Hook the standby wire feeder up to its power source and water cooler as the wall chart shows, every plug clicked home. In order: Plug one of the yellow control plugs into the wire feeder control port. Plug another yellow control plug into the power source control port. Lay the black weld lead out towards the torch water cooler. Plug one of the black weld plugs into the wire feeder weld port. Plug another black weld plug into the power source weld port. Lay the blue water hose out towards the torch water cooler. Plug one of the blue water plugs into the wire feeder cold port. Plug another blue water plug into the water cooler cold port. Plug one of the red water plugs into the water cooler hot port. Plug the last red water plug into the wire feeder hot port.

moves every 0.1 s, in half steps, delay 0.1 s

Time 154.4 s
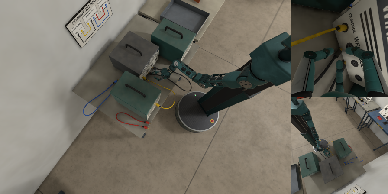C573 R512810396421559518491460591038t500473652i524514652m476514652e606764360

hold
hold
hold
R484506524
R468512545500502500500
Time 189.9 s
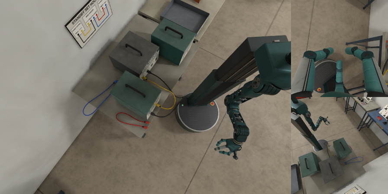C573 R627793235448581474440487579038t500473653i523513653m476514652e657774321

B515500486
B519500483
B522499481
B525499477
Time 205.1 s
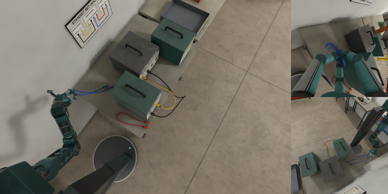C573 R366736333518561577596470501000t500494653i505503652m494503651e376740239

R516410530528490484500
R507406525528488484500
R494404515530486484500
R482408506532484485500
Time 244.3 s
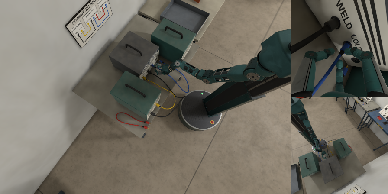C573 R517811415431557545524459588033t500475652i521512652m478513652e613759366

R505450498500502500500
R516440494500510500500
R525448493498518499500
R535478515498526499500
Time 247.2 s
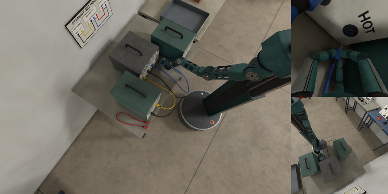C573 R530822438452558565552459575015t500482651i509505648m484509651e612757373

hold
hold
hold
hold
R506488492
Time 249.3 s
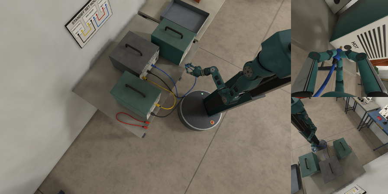C573 R593809422444536574558454567013t500483652i507504648m484509652e648768329

R566500597502520501500i495496497m515489491
R556500590495502496500m515489491
R543500579487484490500m514489491
R527498565484472487500i495496497m514489492
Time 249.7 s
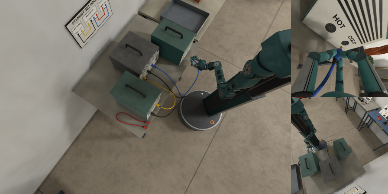C573 R606809441449537578563454563013t500482652i507504648m484509652e646769346

R510498554484468487500i495496497m514489492
R489498541486468488500i495496497m513489492
R477498529489474489500t500512495i498498499m511490494
R480498516494484493500t500510495i500499500m509491495
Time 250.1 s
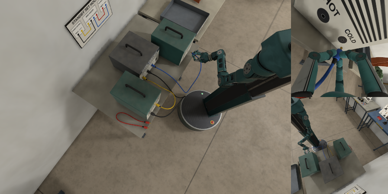C573 R606809451437549561543457579013t500482652i507504648m484509651e647766366

R494498504497494497500t500512494i498498499m510490494
Rt500510495i500498500m509490495
Ri500499500m508491495
R500500500i500499500m508491495
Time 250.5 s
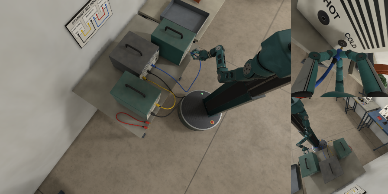C573 R605809452436551557539458582013t500482652i508504648m484509652e646765368

Ri500499500m508491495
Ri500498499m508491495
Ri500498499m509490495
Ri500498499m509490495
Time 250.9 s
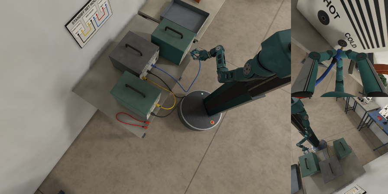C573 R605809452436551557539458582014t500483652i508505648m484509652e646765368

R498500499i500498500m509490495
R491500501500496500500i499498500m509490495
R484500502t500510495i499498499m509490494
R486500503i499498499m509490495
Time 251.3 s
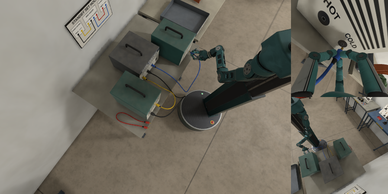C573 R603809452435551556537458582014t500483652i508505649m484509652e646765369

R490500502i499498499m509490494
R494500504i500498500m509490495
R493498506498498499500i500498500m509490495
R493500506499496497500i499498499m509490495
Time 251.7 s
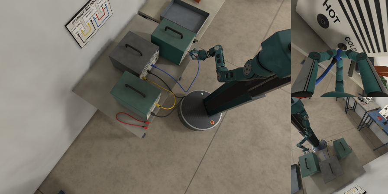C573 R601809453435551556537458583014t500483652i509505649m484509652e646765370

R493500506499494497500i499498499m509490495
R492498510500494500500t499511495i497497499m510489494
R491498511500494500500t499512494i496496498m512488493
R492498510t499513493i494495496m513487491
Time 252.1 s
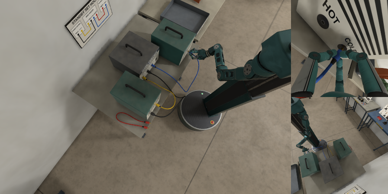C573 R600809454433553552533458585014t500483652i508505648m484509652e645764373

Ri494495496m513487491
Ri495495496m513487492
Ri495495497m512487493
R494500508i495495497m512487493
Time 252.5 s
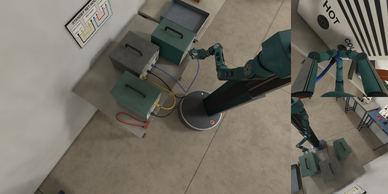C573 R600809454433553552533458585013t500483651i508505648m484509651e645764373

R501500503i495495497m512487493
R509498499i495495497m513487492
R513500495i495495497m513487492
R515500491t499510496i501499501m508490495
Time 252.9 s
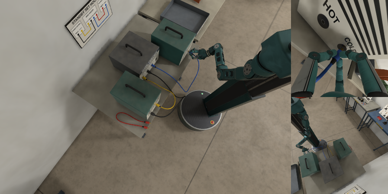C573 R602809453433553552533458585013t500483651i507504648m484509652e646764372

R510500491i502499501m508490495
Ri502499501m508490495
Ri501499500m508490495
Ri500498499m508490495
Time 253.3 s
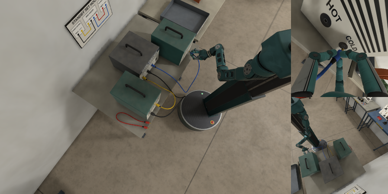C573 R603809452433552552533458585014t500483652i509505649m484510652e646764371

Ri499498499m509490495
Rt499510495i499498499m509489495
Ri499498499m509490495
Ri499498499m509489494
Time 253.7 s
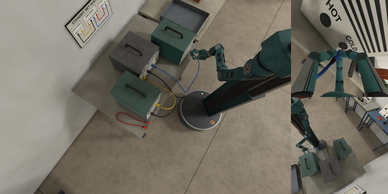C573 R603809452433552552533458585014t500483652i509505649m483510652e646764371

Rt499510495i498498499m510489494
Rt499509496i500499500m508490495
R500500500500498500500t499508496i500499500m509490495
R499498502498492495500t499509495i499498499m510490494
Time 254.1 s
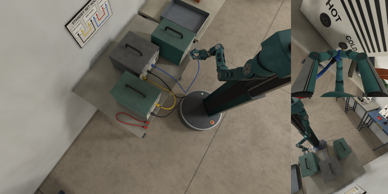C573 R603809452432553552532458585014t500483652i509505649m483510652e646764372

R499496502495486491500t499509495i499498499m510490494
R497496503492484488500i498498499m510489494
R497498503492484488500t499509496i499498500m510490494
Rt499509496i499498500m510490494
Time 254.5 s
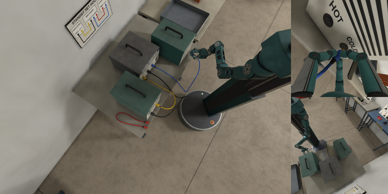C573 R602809453432560542520460590014t500483651i509505649m483510652e646762378

Rt499509496i498498499m511489494
R501500498500498500500t499509495i498498498m511489493
Rt499509496i499499499m510490494
Rt499509496i499499499m510490494
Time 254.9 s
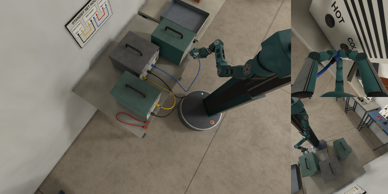C573 R602809452431560541519460590014t500483651i508505648m483510652e646761379

Rt499509496i500499500m510490494
Rt499509496i500499500m510490494
Rt499510495i499498499m510489493
R500500500t499509496i499499500m510490494
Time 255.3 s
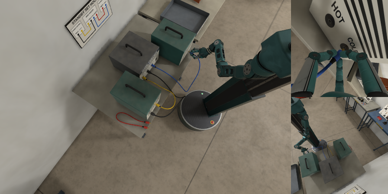C573 R602809453431560541519460590014t500483652i509505648m483510652e646761379

Rm509490494
Rt499510495i498498499m510489494
Rt499511495i496497498m512488493
Rt499510495i498498499m510489494
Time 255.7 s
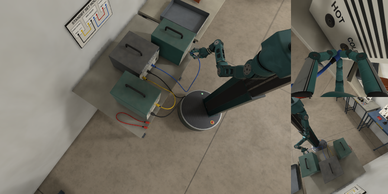C573 R602809453431560541519460590014t500483652i508505649m484509652e646761379

Rt499509495i500499499m509490494
Rt499509495i500499499m509490494
Rm509490494
Rt499509496m509490494
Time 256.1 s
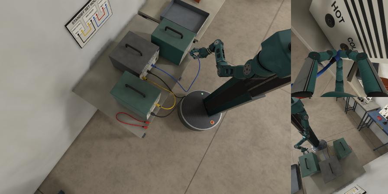C573 R602809453431560541519460590014t500483651i509505648m483510652e645761379

Rt499510496i499498500m510489494
R497500501t499510496i498498500m510489494
R492500503499498497500t499509496i499499500m509490495
R491500507497496497500t499509495m510489494
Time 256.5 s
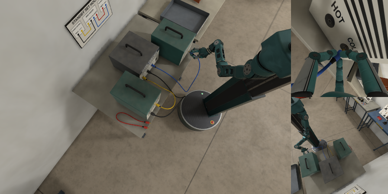C573 R602809453431561540518460590014t500483652i508505649m483510652e645761380

R491500507t499509495m510489494
R491498505t499509495m510489494
R491498505499498497500t499509496m510489494
R492496508498496495500t499509496m510489494
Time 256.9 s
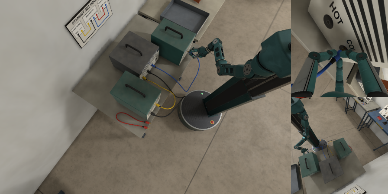C573 R600809454432562538516461591014t500483651i508505648m483510652e644760382

R492496508498494495500t499509496i498498499m510489494
R492498508t499511495i497497498m512488493
Rt499512494i495497497m513487492
Rt499513494i494496496m514486491
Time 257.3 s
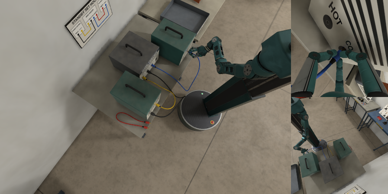C573 R599809455432564536513462592013t500483651i508505648m484509652e644758385

Rt499513494m514486491
Rt499513494i495496497m514486491
Rt499513494m514486491
R493500506t499513494m514486491
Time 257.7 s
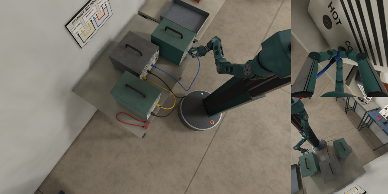C573 R599809455432564536513462592013t500483651i508504648m484509652e644758385

R488500508t499509496i496497498m511490494
R494500504t500503499i499499500m503497499
R503500499t500499500i501500500m499500500
R505500498503502503500t500499500i502501500m499501500
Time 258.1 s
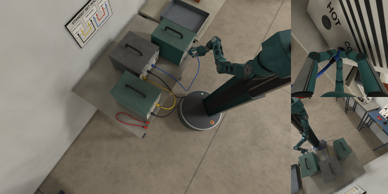C573 R599809455432564536513462592014t500482652i507504648m483510652e643758385

R509502495502504505500t500499499i503502500m498501499
R515504489503506508500t500498499i503502500
R521506487507506509500t500497500i503502501m497502500
R521512487507508509500t500497500m498501501
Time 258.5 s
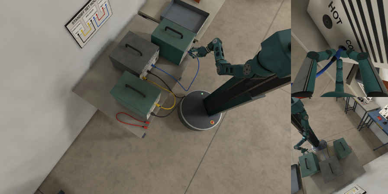C573 R601809454431560540518460590020t500479652i510506648m481511651e645760381

R518516488507508509500t500502501i505503505m501499501
R512522492504506506500t500504501i503502504m503498501
R507524494i505503503
R503518497500502500500t500505500m504497500
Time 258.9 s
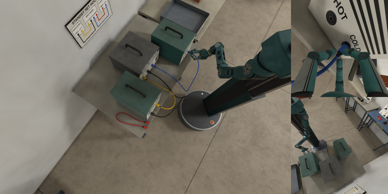C573 R604812452429554545524458587024t500482653i518511653m482510653e647762377

Rt500506500m505497500
Rt500506500m505497500
Rt500506500i497498499m505497500
Rt500501499i498499499m505497499
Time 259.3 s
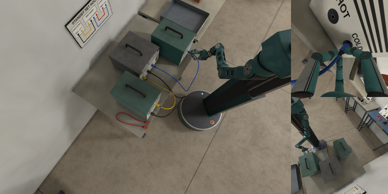C573 R605813452429554546524458587017t500488653i522513653m488507653e647763376

Rt500500499m505497500
R495506502m505497500
Ri499499500
Ri499499500
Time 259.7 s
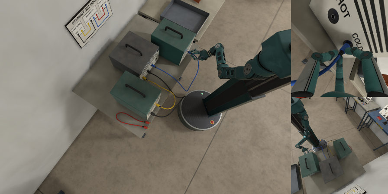C573 R605813452429554546524458587015t500487653i522513653m493504653e647763376

Rt500506497i492495496m507496495
hold
Ri491495497
R497502501497498497500t500506498i490494497m508496496
R498496504492496488500t500507497i489493496m509495495
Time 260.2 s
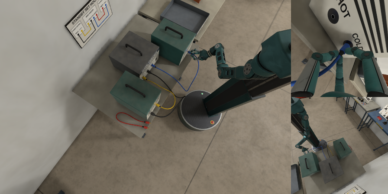C573 R604813452429554546524458587013t500489652i522513652m493504652e647762376

R497490507488496482500i487493496m510494494
R486492514491498485500t500508496i486492495m511494493
R475498518t500509495i485492494m512493492
R467502521t500510495i485491493m513493491
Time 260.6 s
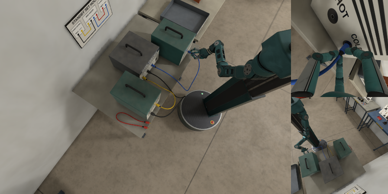C573 R603811453433562541519461590012t500489652i522512652m494504652e646761380

R467504523i484491493m514492491
R472504521t500512494i483490493m515491490
hold
R482504512499500497500t500514493i483490493m517490489
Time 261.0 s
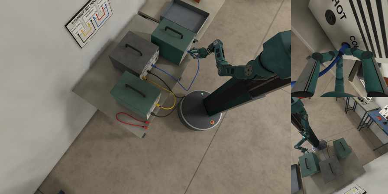C573 R602811454433562541519461590012t500488652i520512650m493504652e645760381

R491504507
R499504502
R505504498
R503504497
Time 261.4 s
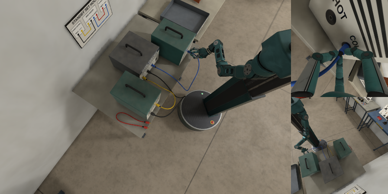C573 R603811453433562541519461590012t500488652i521512651m493504652e645761380

R503504497
hold
hold
R503502497t500513493m516491489
R504502495t500506495i487492495m508495493
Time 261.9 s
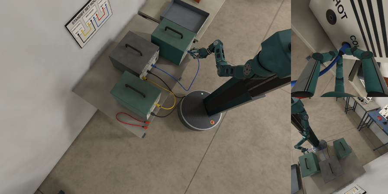C573 R603811453433562541519461590012t500488652i521512651m494504652e645761380

R507502494t500495499i495497499m494503499
R509500493t500488500i500500501m486508500
R509498493t500487501i500500501m485509501
R506496496
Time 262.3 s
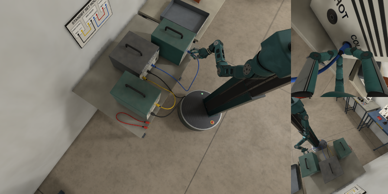C573 R604811452433562541519461590023t500480652i520512652m486508651e646761379

Rt500497501m495503501
hold
Rt500501500
hold
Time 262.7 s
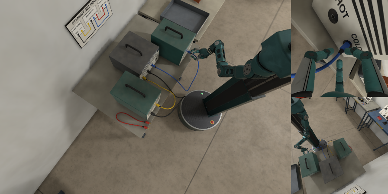C573 R605811452434563541519461590033t500475653i521512653m478513652e646761379

hold
hold
R501470498504502502500
R504442495507508503500
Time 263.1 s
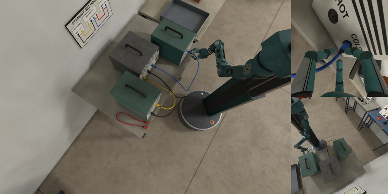C573 R605811452434563541519461590033t500475653i521512653m478513653e646762378

R511440489509520504500
R517456485507530505500
R526470485503538503500
R534480486501540503500
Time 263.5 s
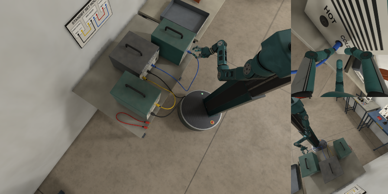C573 R608799451440559554534457584033t500475653i521512653m478513653e646766367

R538484488499540502500
R540484488499540502500
R541484491499540502500
R541486491499540502500
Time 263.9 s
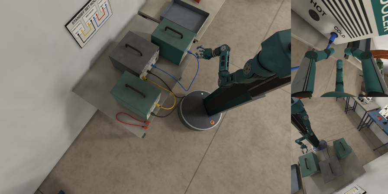C573 R616796448457559569557458571033t500475653i521512653m478513653e647768356

R541486491499538502500
R541486491500538500500
R541486491498540499500
R539486490498540499500
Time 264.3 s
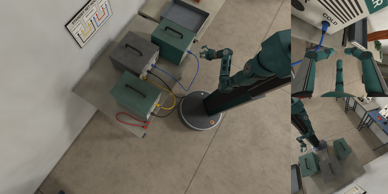C573 R625793447478559578574459553033t500475653i521512653m478513653e646769347

R540488488500540500500
R540490488500540500500
R538492486500540500500
R537492483500538500500
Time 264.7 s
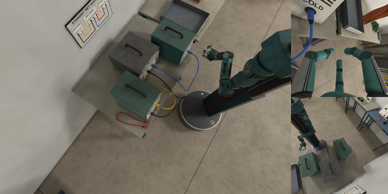C573 R634790445501560580587460529033t500475653i521512653m478513653e646769340

R536494480500538500500
R536496480501540498500
R534498480503540499500
R534498480503540499500
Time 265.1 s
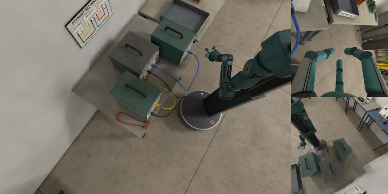C573 R643789441523560577591459504033t500475653i521512653m478513653e646769334

R535498478502540501500
R533500477500540500500
R533502477500538500500
R530500480503536499500
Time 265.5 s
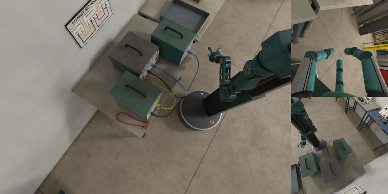C573 R650789436544559567589459478033t500475653i521512653m478513653e647768330

R521500487503524499500
R507500494500510500500
hold
hold
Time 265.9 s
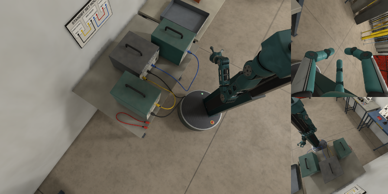C573 R654789433553559561585460465033t500475653i521512653m478513653e648768330

B500500501
B500500504
B500500511
B500500521
